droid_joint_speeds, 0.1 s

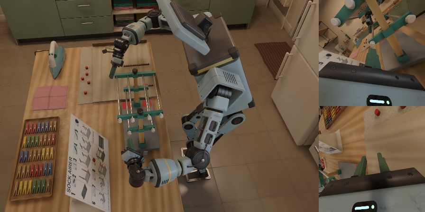R joints 102 50 -86 97 -92 44 43, 600 -167 106, 38 54 -75, 14 -83 -53, 32. L joints 51 45 -2 70 -51 97 -131, 507 366 157, 11 -99 -7, -65 -2 -76, 0. Torso joints 418. Base. Camera 477 1202 1384, -9 -65 -76, -99 11 2

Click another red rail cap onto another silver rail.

[0.54, -0.64, -0.53, -0.97, -0.38, 0.50, -0.02, 0.71, 0.03, 0.02, 0.02, 0.05, 0.02, -0.01, 0.05, 1.00, -0.019, 0.000, 0.000, 0.00]
